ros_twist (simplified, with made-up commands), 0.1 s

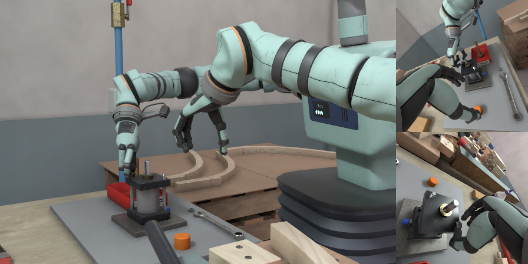R 565 -40 116, -1 -1 -100, 36 93 -1, 11, tips 14 23 90, 14 56 92, 5 36 62. L 457 131 200, -19 -17 -97, -66 75 0, 60, tips 12 -3 104, 20 -76 105, 5 -75 105. Base. Camera 705 865 346, -30 -94 -15, -95 31 0

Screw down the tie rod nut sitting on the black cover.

right_twist: {linear: {x: -0.008, y: -0.002, z: 0.005}, angular: {x: -0.03, y: -0.01, z: 1.80}}
right_gripper: {position: 0.011}
right_thumb: {thumb_x: 0.000, thumb_y: 0.000, thumb_z: 0.000}
right_index: {index_x: 0.000, index_y: 0.000, index_z: 0.000}
right_middle: {middle_x: 0.000, middle_y: 0.000, middle_z: 0.000}
left_twist: {linear: {x: 0.000, y: 0.000, z: 0.000}, angular: {x: 0.00, y: 0.00, z: 0.00}}
left_gripper: {position: 0.060}
left_thumb: {thumb_x: 0.000, thumb_y: 0.000, thumb_z: 0.000}
left_index: {index_x: 0.000, index_y: 0.000, index_z: 0.000}
left_middle: {middle_x: 0.000, middle_y: 0.000, middle_z: 0.000}
cmd_vel: {linear: {x: 0.000, y: 0.000}, angular: {z: 0.00}}
